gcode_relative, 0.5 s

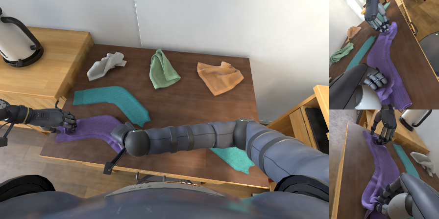R 296 156 830, -1 -1 -100, 67 74 -2, 3, tips 15 34 125, 22 52 126, 4 52 126, -13 48 122, -28 49 109. L 355 418 819, 0 -2 -100, -19 98 -2, 45, tips 15 -17 125, 21 -77 125, 4 -77 125, -13 -78 121, -28 -79 109. Base. Head 0 62. Camera 114 0 1456, 47 0 -88, 0 -100 0

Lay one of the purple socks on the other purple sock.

T1 G91 G1 X13.8 Y16.9 Z21.4 A-3.1 B3.0 C0.9 S0.0
T2 G91 G1 X0.0 Y0.0 Z0.0 A0.0 B0.0 C0.0 S44.9
